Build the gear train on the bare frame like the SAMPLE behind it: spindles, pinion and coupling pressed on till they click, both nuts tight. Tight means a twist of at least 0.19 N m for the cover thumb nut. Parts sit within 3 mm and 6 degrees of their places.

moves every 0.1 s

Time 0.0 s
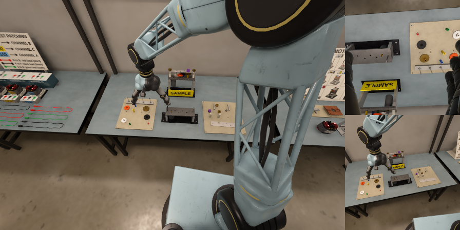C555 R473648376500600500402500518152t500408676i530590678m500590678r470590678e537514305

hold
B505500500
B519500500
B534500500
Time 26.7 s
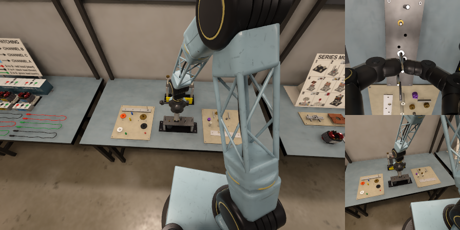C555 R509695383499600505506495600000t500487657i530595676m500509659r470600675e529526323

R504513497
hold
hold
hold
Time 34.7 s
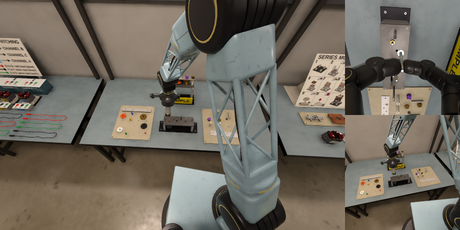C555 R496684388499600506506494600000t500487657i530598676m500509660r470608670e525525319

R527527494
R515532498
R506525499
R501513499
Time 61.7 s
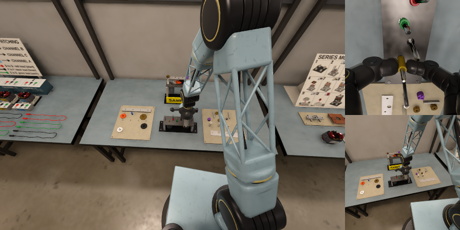C555 R524708382500600507506493600008t500483657i530602674m500514660r470600675e533532333

hold
Rt500499500i500499500m500501500
Rt500499500i500499501m500501500
Rt500496500i500503498m500504500r500505497
R501492500t500495500i500502499m500506500
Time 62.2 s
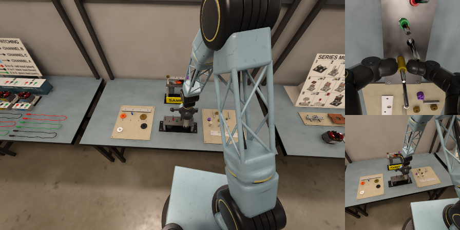C555 R524708382500600507506493600012t500481657i530602674m500516660r470600675e533532333

R500481500t500495500i500503498m500504500
R493472497500498500500t500498500i500512492r500511493
R483468495500495500500i500516488r500514490
R468473495499492500500i500516488r500514490
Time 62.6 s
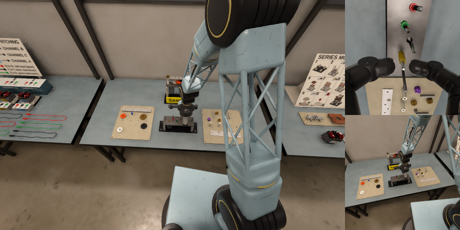C555 R520697381500600507503493600020t500477657i530611668m500520660r470611668e534526324

R455483495499489500500i500511491r500512490
R448493498500487500500i500507494r500508493
R446499501500486500500i500505496r500506495
R446503503499485500500
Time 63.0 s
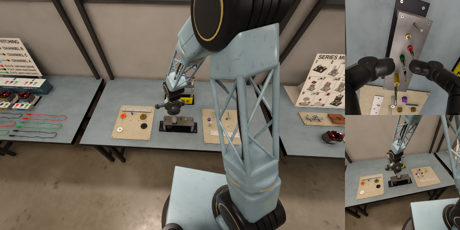C555 R499692380499600507484493599020t500477657i530623658m500520660r470623658e526525320

R447506507500485500500
R448508509500485500500
R448509511500484501500
R450511514500484501500
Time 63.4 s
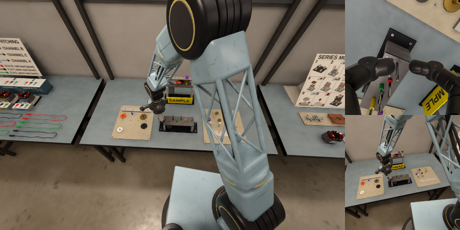C555 R476696383498600505461494592020t500477657i530625657m500520660r470625657e516532325

R450512516501484501500
R451513518501484501500
R453514520501484500500
R454516522500484501500
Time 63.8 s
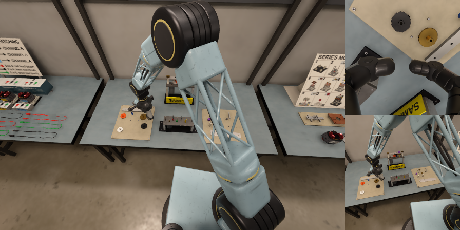C555 R455701391497600505440494580020t500477657i530625657m500520660r470625657e507544333

R454517523500485501500
R457518526501486501500
R458518527501486501500
R460521528501487501500
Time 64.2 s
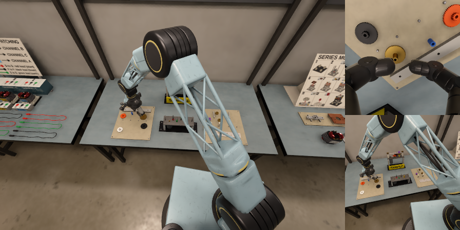C555 R435709402496600503424494564020t500477657i530625657m500520660r470625657e500560343

R463524528501489501500
R473525522501493501500
R485523513501497501500
R495515506
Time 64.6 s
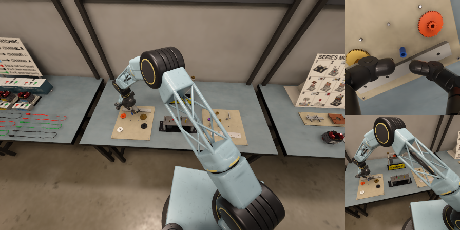C555 R423719411495600503417495555020t500477657i530625657m500520660r470625657e493577349

R499506502
hold
hold
hold
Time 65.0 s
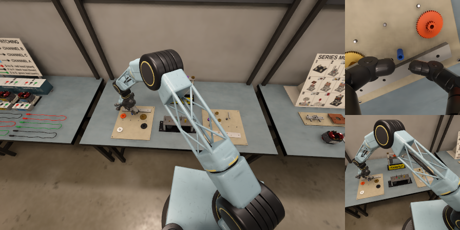C555 R423721412494600503417493555020t500477657i530625657m500520660r470625657e493578350

hold
hold
R501499500
hold
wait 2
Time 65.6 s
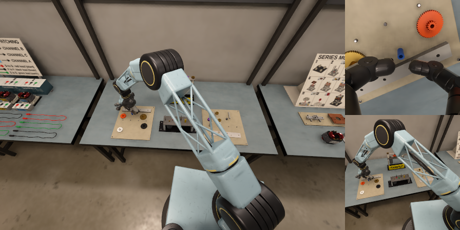C555 R423721412494600504417493555020t500477657i530625657m500520660r470625657e493578350

R500510499
R500519499
R500521500
R500516500t500502501m500498500
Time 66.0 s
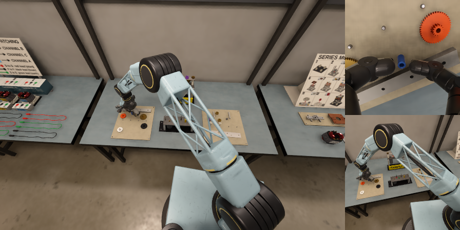C555 R423728412495600503417494555020t500477657i530625657m500520660r470625657e492582351

R501510499t500505501m500495500
R500504500t500505500m500495500
Rt500505500m500495500
Rt500504500m500495500
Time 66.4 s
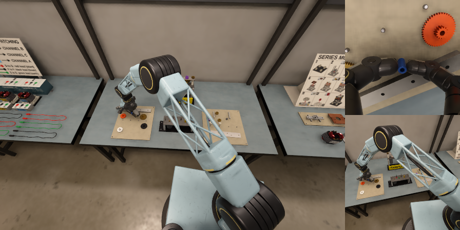C555 R423730412494600503417493555010t500482658i530625657m500515660r470625657e491584352

Rt500501500m500498500
Rt500500499i500499501m500497498r500499501
R501498500t500501497i500496503m500495496r500495505
R501489500t500503497i500492507m500492495r500493506
R504478499i500492507m500494496r500493506
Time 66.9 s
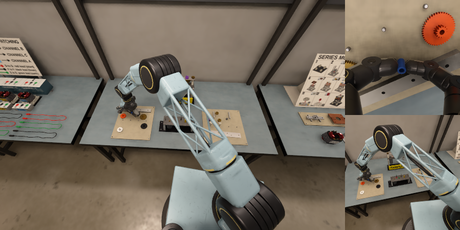C555 R423728412494600504417493555008t500482657i530621660m500513659r470621660e492583351

R516470495500504500500t500504498i500492506m500493497r500490508
R529469491500508500500i500492506r500493505
R538470490500512500500i500492506m500494498r500494504
R544473488499514500500i500492505
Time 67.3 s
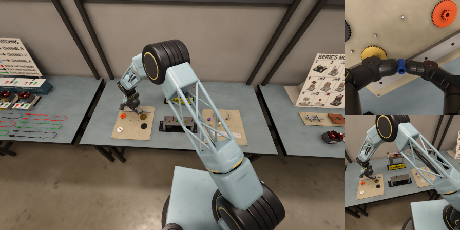C555 R434716409494600505423492564007t500482657i530612667m500513659r470610669e498567347

R546475487499515500500r500496502
R547476487499516499500t500505499i500497502m500493497r500495503
R547478487499517499500i500496502r500494503
R547479487499518499500i500495503r500494503
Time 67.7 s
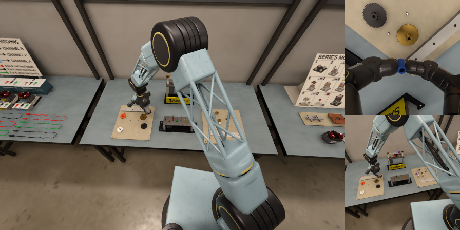C555 R454705403495600506441492580007t500482657i530606671m500513660r470605672e507551340

R548480487499518499500i500497502
R547481487499517500500t500504498i500497501r500495502
R548482487499517500500r500495502
R549482487499518499500i500499500r500495502
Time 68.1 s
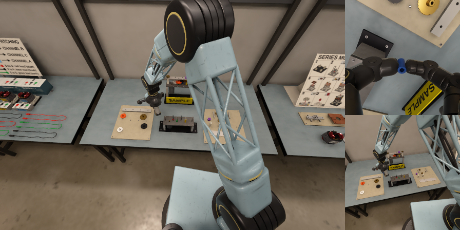C555 R475697397497600507465493593007t500483658i530600674m500513660r470598675e516538332

R548483486499517499500i500497501r500496502
R548484486499516499500i500496502
R550485487499516500500
R550486486500515500500i500496502
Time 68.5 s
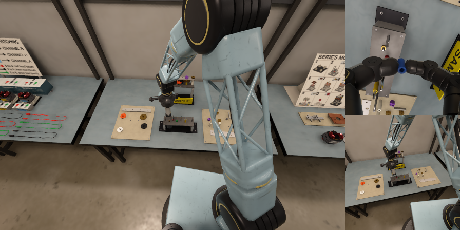C555 R496690391498600507489493599007t500483658i530597675m500513660r470595676e526528324

R550488486500514499500
R546492487499511499500
R533501491499507499500
R520510495
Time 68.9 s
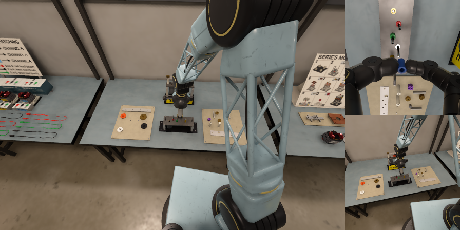C555 R515687386500600507506493600007t500483658i530595677m500513660r470594676e533523319

R508510498
hold
hold
hold
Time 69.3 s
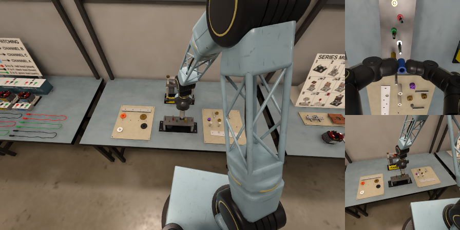C555 R517689385500600507506493600007t500483658i530595677m500513660r470594676e533523320

hold
hold
hold
R499500500
hold
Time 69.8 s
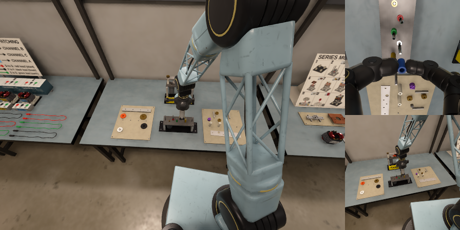C555 R517690385500600507506493600007t500483658i530595677m500513660r470594676e533523320

hold
hold
R501509500
R501517500
R500517500
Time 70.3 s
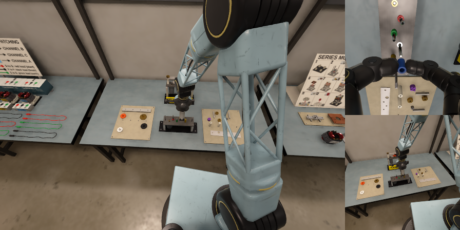C555 R517693385500600506506494600007t500483658i530595677m500513660r470594676e532526323

R500512500
R500512499
R501515500
R500521501
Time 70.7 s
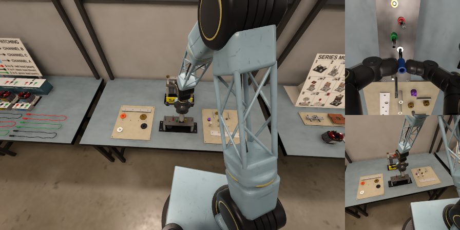C555 R517699385500600506506493600007t500483658i530595677m500513660r470594676e531529327

R500525500
R500522500
R501516499
R501508499
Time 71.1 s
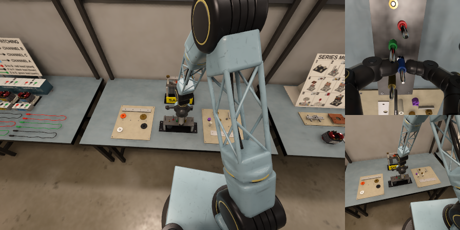C555 R517709385500600506506494600007t500483658i530595677m500513660r470594676e529535334

hold
R500500500
hold
Rt500503498m500494497
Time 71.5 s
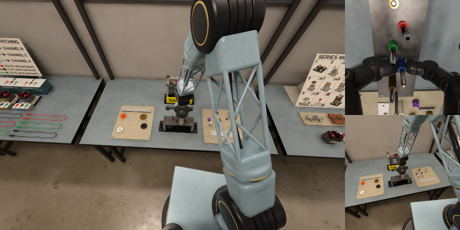C555 R517709385500600507506493600007t500482658i530595677m500513660r470594676e529535334

Rt500501499m500498499
R500501500t500499500m500501500
hold
Rt500499500m500501500
Rt500499500m500501500
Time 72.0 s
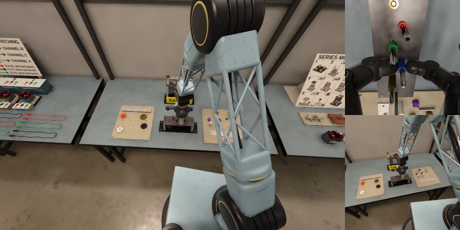C555 R517710386500600507506493600011t500481658i530595677m500515660r470594676e529535335

Rt500496500m500503500
Rt500494500i500510495m500506500r500510495
R501494500t500495500i500517491r500519490
R501483500t500499500i500523486m500503500r500523486
R500474499i500519486
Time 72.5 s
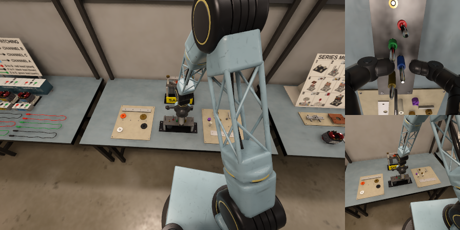C555 R517706385500600507506493600021t500476658i530610669m500520660r470611668e530533332

R500470499i500511492r500511491
R509471502t500503500i500508493m500498499r500509493
R524475505t500504499i500501499m500495498r500503498
R540484507t500501500i500503497m500499499r500504497
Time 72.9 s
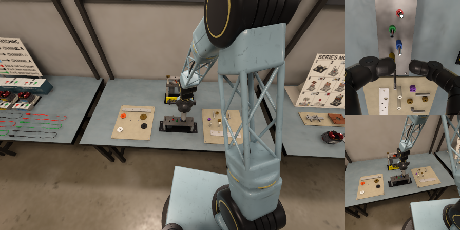C555 R522694386500600507506493600017t500479657i530622659m500519660r470623658e535526324

R550493508t500501499i500501500m500497499r500499500
R554500509t500500501i500503497m500501501r500502498
R555504509m500501501
R555507509
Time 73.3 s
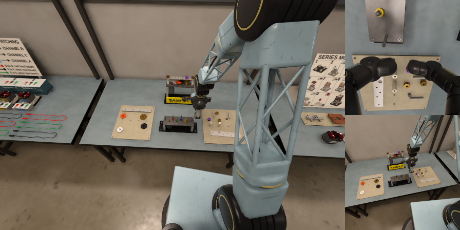C555 R544693390500600507506493600015t500480658i530623658m500518660r470624657e549525326

R555509509
R555511509
R554512509
R553513508
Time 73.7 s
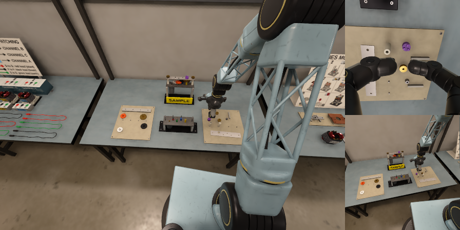C555 R568698394500600506506494600015t500480658i530624657m500518660r470625657e564529331

R553515508
R552518508
R551521509
R548525508
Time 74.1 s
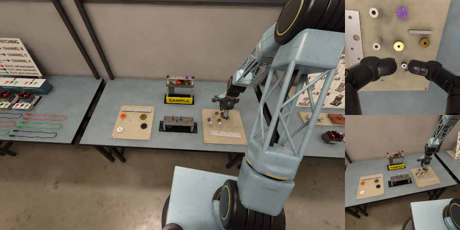C555 R590706398500600506506494600015t500480658i530624657m500518660r470625657e580536337

R545529507
R534531506
R519530503
R507521501
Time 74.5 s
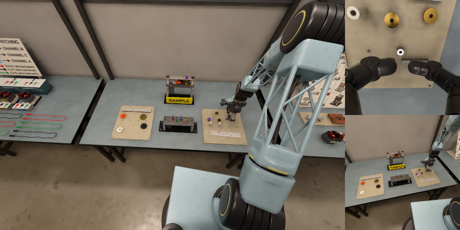C555 R605719400499600506506494600015t500480658i530624657m500518660r470625657e592547344

R501509500
hold
hold
hold
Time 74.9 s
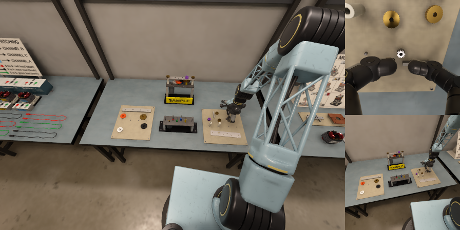C555 R606721400500600507506493600015t500480658i530624657m500518660r470625657e592549345

R500509501500496500500
R501517501500492499500
R501519500500493499500
R500516500t500502500m500498500
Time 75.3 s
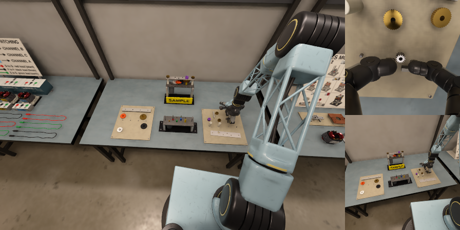C555 R606727400500600506498494600015t500480658i530624657m500518660r470625657e594553348

R500510500500499500500t500505500m500495500
R500505500
Rt500505500m500495500
Rt500504500m500495500
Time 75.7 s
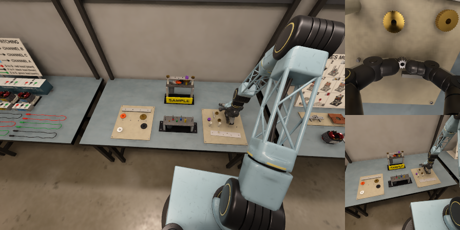C555 R606730400500600506497494600008t500484658i530624657m500514660r470625657e594555350

Rt500500499i500500501m500497499r500499501
Rt500501498i500498502m500495497r500495504
R500499500i500495504r500493506
R499489499t500504498i500493506m500494497r500493506
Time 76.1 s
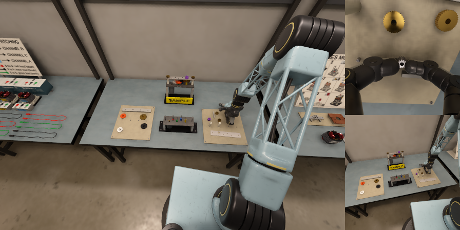C555 R606729400500600506497494600006t500483658i530622659m500513660r470621660e594555349

R496477499i500493506r500492506
R483469497t500505498i500494505m500494497r500493505
R469466495500501500500t500505497i500492506m500493496r500494504
R459468494t500506497i500493505m500492496r500493505
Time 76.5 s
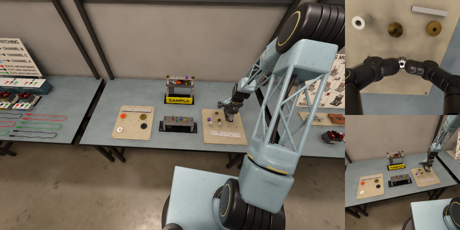C555 R598717399500600507498493600006t500484658i530615665m500513660r470613666e587545344

R455472493500501500500i500493505m500491496r500492505
R453476493i500493504m500490495r500492505
R451478493499501500500t500507496i500494504r500494504
R450479492499501500500t500508496i500495503m500488494r500494503
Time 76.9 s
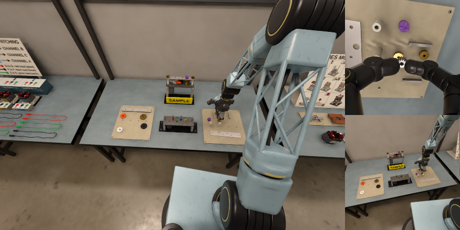C555 R578706396501600507499493600006t500484658i530606671m500513660r470605671e572535338

R450481492499501500500t500508495i500494503r500494503
R450483492500501500500
R449484492500501500500i500495502m500488493r500495502
R449484492499502500500i500494503
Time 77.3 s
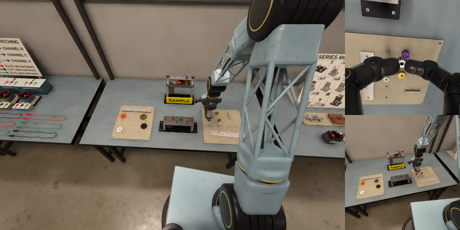C555 R556698393501600507501493600006t500484658i530600674m500513660r470599674e556528331

R449485492
R448487492500501500500
R448489492500501500500i500498501r500498501
R448490492
